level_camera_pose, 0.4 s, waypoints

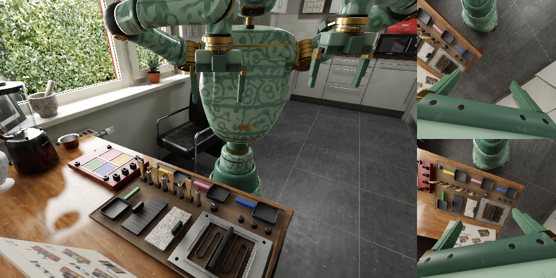R 23 179 543, 0 100 0, 100 0 2, 110. L 339 142 561, -1 100 0, 100 1 2, 110. Base. Camera 595, 0 49 87, 100 0 0
R506545386500600500600500502110 L585536390499600500600501502110 B500500500

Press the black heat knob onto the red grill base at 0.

L584535390500600500600500502110 B514513553
